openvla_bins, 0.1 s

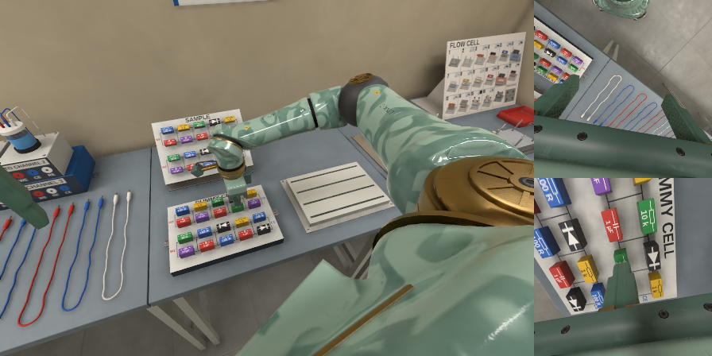R -87 68 666, 0 70 72, -31 -68 66, 0. L -266 64 190, 0 69 72, -72 50 -48, 110. Base. Head -44 46. Camera 596, 0 -69 -72

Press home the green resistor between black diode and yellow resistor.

128 131 131 128 128 128 0 128 128 128 128 128 128 255 128 128 128 128 128
